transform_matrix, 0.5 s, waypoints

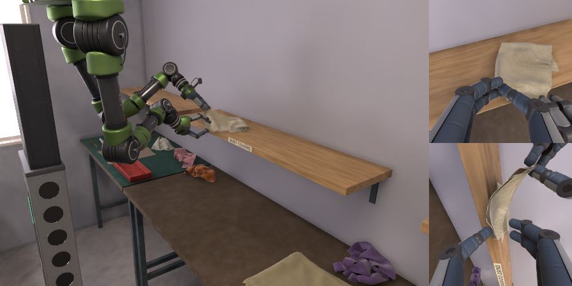R 583 -1 1168, 98 -15 -14, 14 -4 99, 29, tips 0 -24 145, 12 23 147, -12 23 147. L 632 85 1232, 67 -18 -72, -35 -93 -11, 0, tips 0 5 143, 12 -4 145, -12 -8 146. Base. Camera -216 -1269 1607, 52 79 -33, 83 -55 0
right matrix: 0.153 0.139 0.978 0.583 0.988 -0.037 -0.149 -0.001 0.015 0.990 -0.143 1.168; gripper: 0.029; thumb: 0.000 -0.024 0.145; index: 0.012 0.023 0.147; middle: -0.012 0.023 0.147
left matrix: 0.648 -0.354 0.675 0.632 -0.325 -0.929 -0.175 0.085 0.689 -0.106 -0.717 1.232; gripper: 0.000; thumb: 0.000 0.005 0.143; index: 0.012 -0.004 0.145; middle: -0.012 -0.008 0.146
base: 0.000 0.000 0.000

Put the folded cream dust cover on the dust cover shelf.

right gripper: 0.013; thumb: 0.000 -0.016 0.145; index: 0.012 0.013 0.147; middle: -0.012 0.013 0.147
left matrix: 0.647 -0.354 0.675 0.632 -0.325 -0.929 -0.175 0.085 0.689 -0.107 -0.717 1.232; thumb: 0.000 0.002 0.142; index: 0.012 -0.004 0.144; middle: -0.012 -0.005 0.144
